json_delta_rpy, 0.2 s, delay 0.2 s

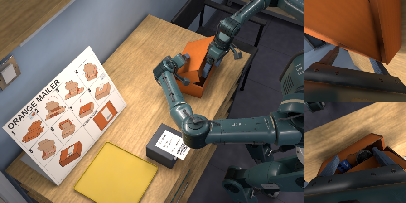R 429 -26 87, 12 23 -97, 12 96 24, 100. L 559 19 89, 9 -80 -59, 51 55 -66, 91. Base. Camera 160 909 1143, 30 -51 -81, -86 -51 0

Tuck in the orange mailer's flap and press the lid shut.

{"right": {"position": {"x": 0.6, "y": 0.6, "z": -0.1}, "rotation": {"roll": 0.1, "pitch": 0.1, "yaw": -0.4}}, "left": {"position": {"x": -0.1, "y": -0.7, "z": -1.9}, "rotation": {"roll": 2.4, "pitch": -0.1, "yaw": 0.1}}}
